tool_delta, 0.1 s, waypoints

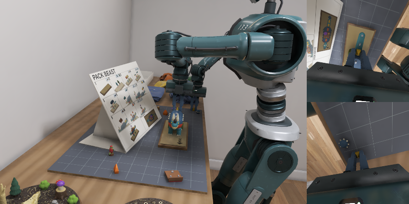R 249 440 1459, 0 100 -1, -98 0 21, 11. L 128 357 1167, 0 100 1, 99 0 -13, 17. Base. Camera 461, 2 28 96, 100 -7 0

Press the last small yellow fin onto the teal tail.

R503501489500500500489 L500500483501500500500 B500499500
